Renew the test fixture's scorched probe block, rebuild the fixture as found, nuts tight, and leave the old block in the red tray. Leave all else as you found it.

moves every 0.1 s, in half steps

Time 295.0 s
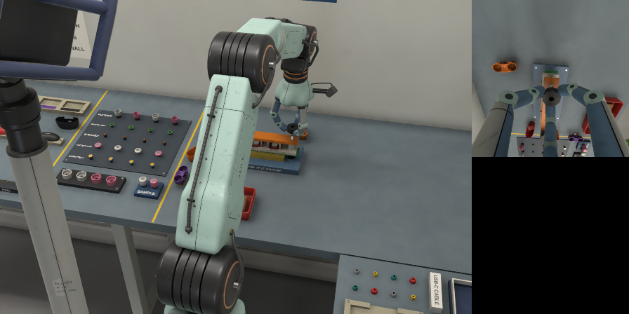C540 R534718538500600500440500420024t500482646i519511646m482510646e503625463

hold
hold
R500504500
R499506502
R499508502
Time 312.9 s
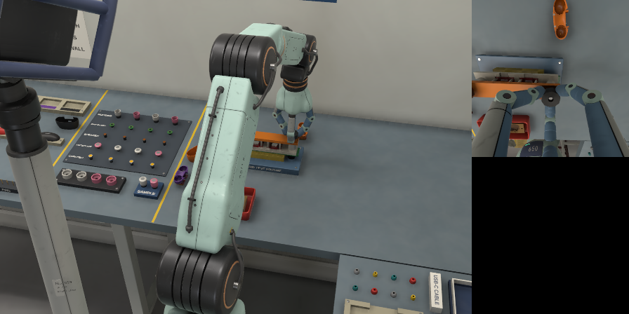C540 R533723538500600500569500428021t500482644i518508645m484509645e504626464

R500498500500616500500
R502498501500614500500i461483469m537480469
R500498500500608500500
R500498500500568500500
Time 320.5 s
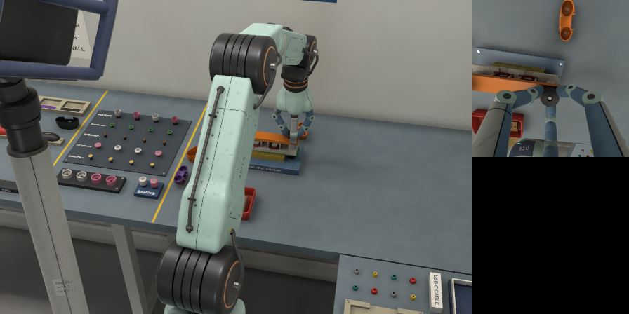C540 R534723538500600500577500436022t500480646i516509645m483510646e504626464

R499498498500614500500t500521489
R498498499500616500500
R498498499500616500500
R498498499500606500500
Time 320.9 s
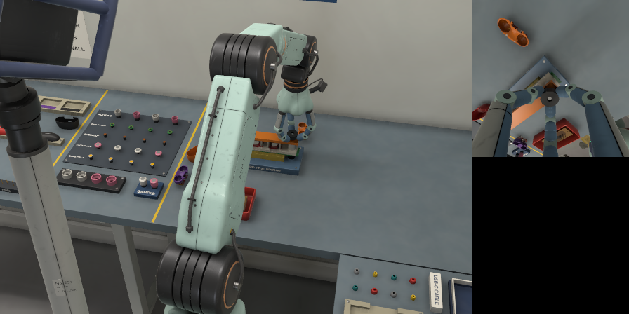C540 R534724537500600500500500400022t500480646i516509645m483510646e504626464

R498498499498566499500
hold
R498498499500504500500
hold
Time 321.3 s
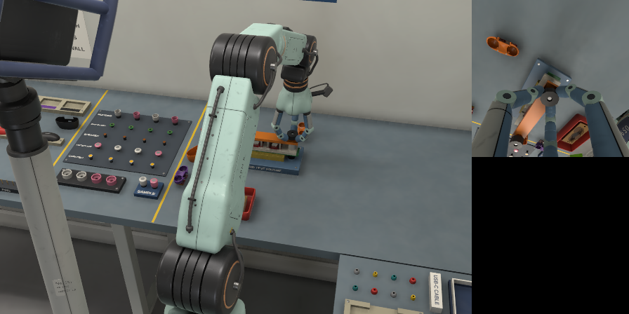C540 R534724537500600500480500402022t500480646i516509645m483510646e504626464

Rt500516492i481490489m520485487
R500498500500496500500t500506498i493497497m507494497
R500498500500492500500t500499500i501500500m499500500
R498498499500484500500t500497500i503502500m498502500
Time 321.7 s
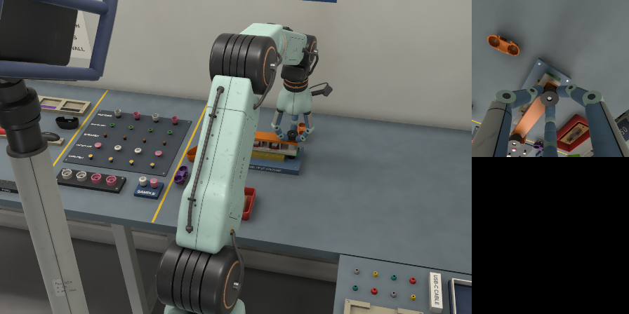C540 R534723537500600500485500401026t500478646i517510645m481511647e504626464

R498498499500470500500t500495500i504502500m496503500
R500500500500436500500t500494500i506503501m495504500
R500500500500402500500m495502500
R500500500500388500500t500498500i504502501
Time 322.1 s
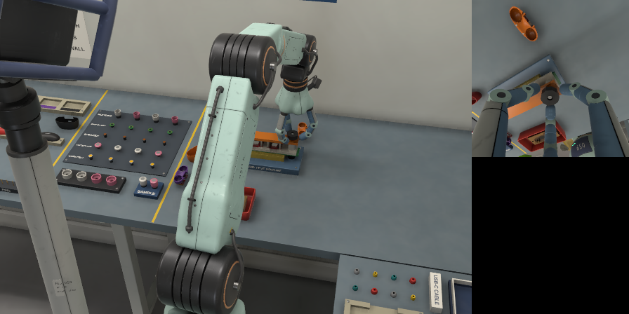C540 R534723537500600500540500408038t500472646i522513646m477514646e504626464

R500500500500386500500
R500500500500382500500
R500500500499384502500
R500500500499384502500
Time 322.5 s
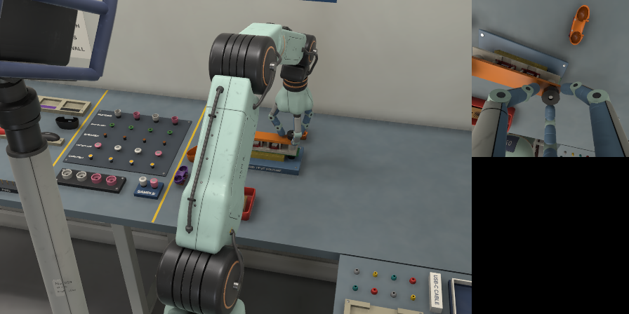C540 R534723537500600500596500472039t500472646i524514646m476514646e504626464

R502500501500386500500
R500500500500384500500
R500500500500384500500
R500500500500384500500
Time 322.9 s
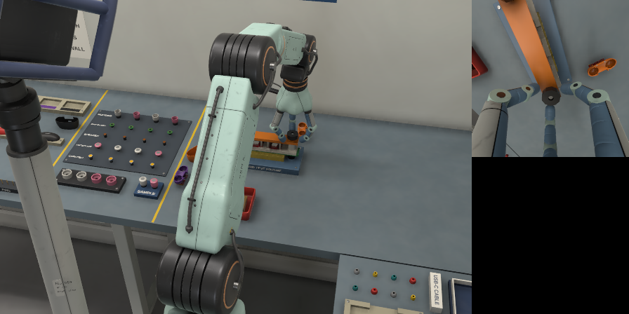C540 R534723537500600500583500556039t500472646i524514646m476514646e504626464

R500500500499384502500
R499500502499384502500
R500500500500384500500
R500500500500382500500
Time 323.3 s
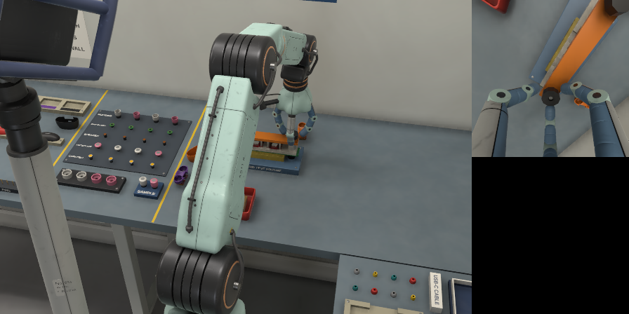C540 R534723537500600500509500600039t500472646i524514646m476514646e504626464

R500500500500384500500
R500500500500384500500
R500500500500384500500
R500500500500384500500
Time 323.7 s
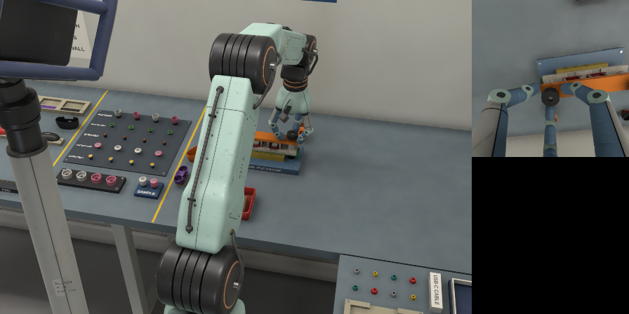C540 R534723537500600500429500571039t500472646i524514646m476514646e504626464

R500500500500386500500
R500500500500384500500
R500500500500386500500
R500500500500384500500
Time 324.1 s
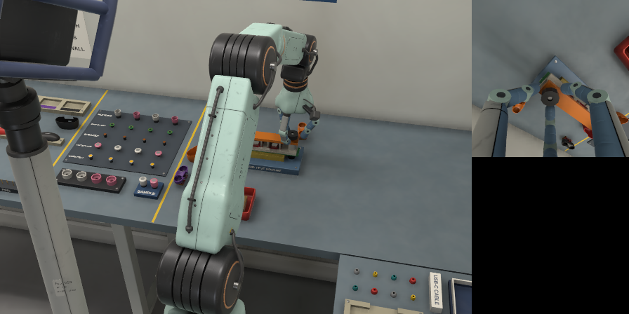C540 R534723537500600500401500490039t500472646i524514646m476514646e504626464

R500500500500384500500
R500500500500386500500
R500500500500392500500
R500500500500432500500
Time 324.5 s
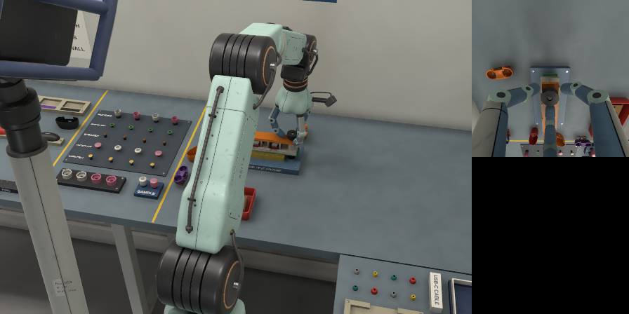C540 R534723537500600500438500421039t500472646i524514646m476514646e504626464

R500500500500476500500
hold
hold
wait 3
R500502500
